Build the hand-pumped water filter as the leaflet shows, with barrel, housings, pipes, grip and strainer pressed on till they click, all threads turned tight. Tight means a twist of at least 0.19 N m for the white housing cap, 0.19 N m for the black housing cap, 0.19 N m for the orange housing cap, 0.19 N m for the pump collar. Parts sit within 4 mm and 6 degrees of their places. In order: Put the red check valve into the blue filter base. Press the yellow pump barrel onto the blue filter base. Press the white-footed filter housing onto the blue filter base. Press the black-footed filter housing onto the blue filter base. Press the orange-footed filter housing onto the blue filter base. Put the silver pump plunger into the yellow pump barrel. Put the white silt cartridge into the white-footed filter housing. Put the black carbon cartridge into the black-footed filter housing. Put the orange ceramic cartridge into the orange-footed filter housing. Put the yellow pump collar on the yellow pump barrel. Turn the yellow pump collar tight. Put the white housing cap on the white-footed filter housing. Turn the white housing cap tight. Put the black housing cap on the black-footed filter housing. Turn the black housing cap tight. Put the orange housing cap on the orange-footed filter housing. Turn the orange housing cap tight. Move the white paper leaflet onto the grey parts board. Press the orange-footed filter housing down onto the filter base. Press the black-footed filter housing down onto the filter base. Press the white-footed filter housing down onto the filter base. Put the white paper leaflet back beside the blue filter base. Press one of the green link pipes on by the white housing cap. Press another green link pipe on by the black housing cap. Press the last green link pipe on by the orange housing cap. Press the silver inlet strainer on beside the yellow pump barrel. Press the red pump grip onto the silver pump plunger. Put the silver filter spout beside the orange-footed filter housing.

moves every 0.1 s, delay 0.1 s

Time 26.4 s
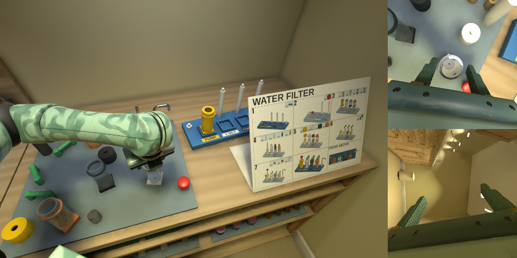C545 R529672153423472442544412484110e578617199 L471616328482592534588500547045e408564314

hold
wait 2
L503488503500502500500
L509475507500505500500
L520468518500510500500
L531465529500516500500
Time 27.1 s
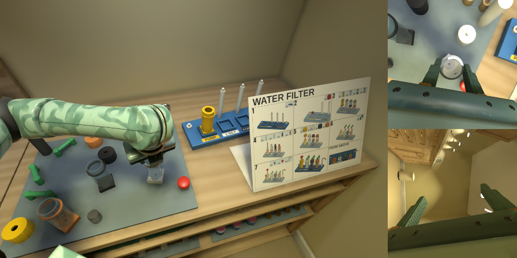C545 R529672153423472442544412484110e579617199 L474609331484592535591500542044e411560317

L538465534501519500500e526496513
L540465536501521500500e530499512
L541464537501521500500e532498511
L541463537501521499500e534499509
L541465536501521499500
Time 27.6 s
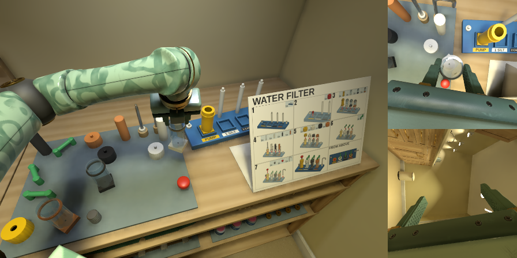C545 R529671153423472442544412484110e579617199 L493592348496592538600500509044e424557323

L541467537501522500500
L544476539501523500500
L547487541501524499500
L548495542501525499500
L546503541502525499500
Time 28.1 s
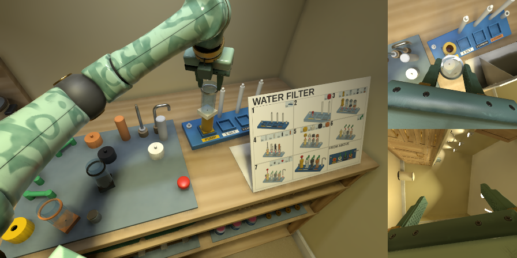C545 R529671153423472442544412484110e579617199 L520577371515593535593499462044e455557325

L539522534502521499500
L528539525502515499500
L516544516502509499500
L508541509501505500500
L503532504
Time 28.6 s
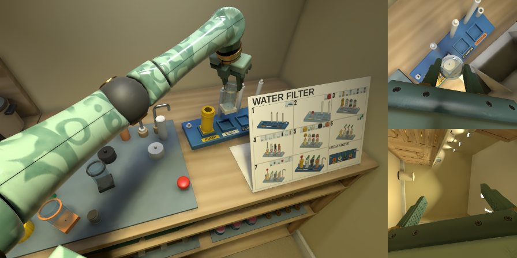C545 R529671153423472442544412485110e579617199 L536591385526592530578499437044e469557321

L501523501
L499512500
hold
hold
hold
